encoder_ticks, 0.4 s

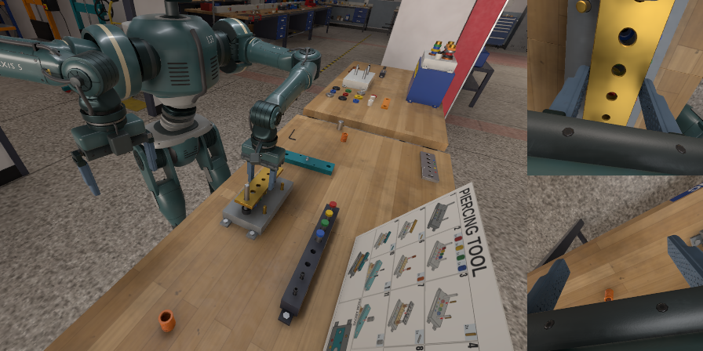R joints -20 108 25 125 106 -84 40, 341 -344 205, -1 -1 -100, -1 100 -1, 110. L joints 90 8 -101 84 -89 79 2, 449 -32 83, 0 0 -100, -96 -27 0, 56. Torso joints 435. Base. Camera 829 -471 549, -51 61 -61, 73 68 6
1823,3272,2329,3465,3253,1087,2503,110,3074,2134,899,3005,1040,2946,2068,56,435,0,0,2048

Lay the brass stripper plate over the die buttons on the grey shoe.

1824,3270,2329,3466,3252,1086,2504,110,3052,2130,885,2994,1022,2927,2066,45,436,0,0,2048
